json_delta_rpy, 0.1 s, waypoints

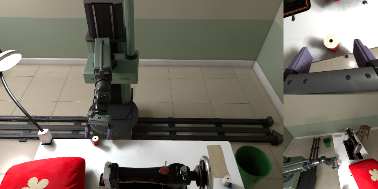R 634 45 32, 81 -9 -59, -11 -99 0, 94. Camera 1251 259 907, -72 -1 -69, -1 100 0

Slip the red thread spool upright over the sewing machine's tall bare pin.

{"arm": {"position": {"x": 5.6, "y": -1.9, "z": 0.0}, "grip": 0.57}}
